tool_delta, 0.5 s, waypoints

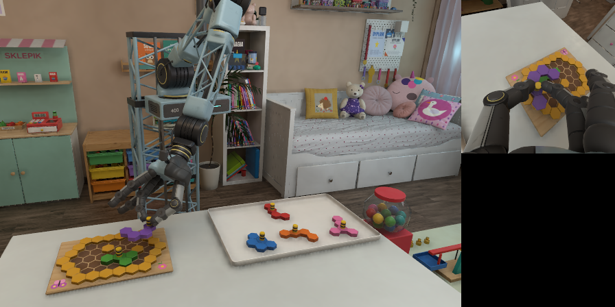R -203 431 750, -33 66 -68, -93 -11 34, 9, tips 0 -17 175, 30 99 175, 0 15 178, -30 103 173. Camera 541, 1 32 95, 100 -2 0

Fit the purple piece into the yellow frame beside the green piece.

R515509517480498517491t500513495i500500500m500479491r500505496
